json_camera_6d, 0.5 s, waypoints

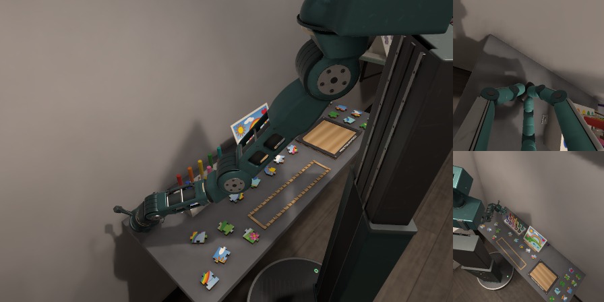R -283 235 1059, -10 11 99, 75 -64 14, 10, tips 0 -16 152, 6 3 151, -15 9 152. Base. Camera 873, -7 -77 -64
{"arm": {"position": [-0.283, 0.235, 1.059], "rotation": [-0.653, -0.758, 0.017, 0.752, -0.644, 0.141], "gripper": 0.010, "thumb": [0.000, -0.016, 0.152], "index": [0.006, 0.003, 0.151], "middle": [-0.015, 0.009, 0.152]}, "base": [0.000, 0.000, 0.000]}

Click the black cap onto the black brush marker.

{"arm": {"position": [-0.284, 0.223, 1.049], "rotation": [-0.652, -0.758, 0.017, 0.752, -0.644, 0.140], "gripper": 0.000, "thumb": [0.000, -0.014, 0.151], "index": [0.005, 0.003, 0.150], "middle": [-0.013, 0.007, 0.150]}, "base": [0.000, 0.000, 0.000]}
